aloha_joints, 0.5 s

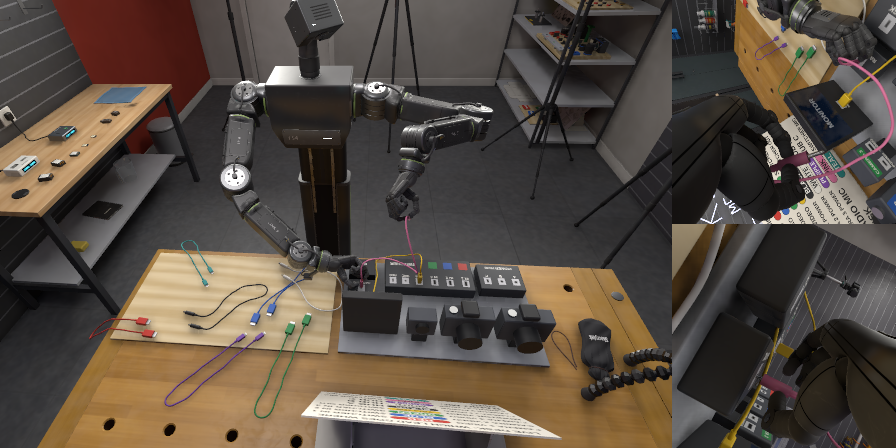R joints 64 3 -100 55 -6 29 -9, 548 192 73, 62 71 -34, -75 66 -1, 9, tips 14 24 91, 14 55 91, 5 36 62, -8 34 55, -18 33 50. L joints 76 74 -64 120 73 -63 -45, 528 298 303, 61 39 -69, -29 92 27, 1, tips 15 -27 91, 19 -43 92, 6 -38 52, -9 -36 47, -19 -35 43. Torso joints 849. Base. Camera 1220 202 925, -73 -9 -68, -9 100 -4
[1.322, 1.295, -1.111, 2.101, 1.268, -1.091, -0.782, 0.01, 0.015, -0.027, 0.091, 0.019, -0.043, 0.092, 0.006, -0.038, 0.052, -0.009, -0.036, 0.047, -0.019, -0.035, 0.043, 1.125, 0.061, -1.753, 0.960, -0.104, 0.515, -0.150, 0.11, 0.014, 0.024, 0.091, 0.014, 0.055, 0.091, 0.005, 0.036, 0.062, -0.008, 0.034, 0.055, -0.018, 0.033, 0.050, 0.849, 0.000, 0.000, 0.000]

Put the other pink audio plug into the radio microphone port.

[1.322, 1.296, -1.111, 2.102, 1.268, -1.091, -0.782, 0.00, 0.016, -0.034, 0.088, 0.018, -0.038, 0.088, 0.006, -0.038, 0.052, -0.009, -0.036, 0.047, -0.018, -0.035, 0.042, 1.304, 0.017, -1.935, 0.977, -0.083, 0.500, 0.157, 0.12, 0.014, 0.024, 0.090, 0.014, 0.055, 0.092, 0.005, 0.036, 0.062, -0.008, 0.034, 0.055, -0.018, 0.033, 0.050, 0.849, 0.000, 0.000, 0.000]
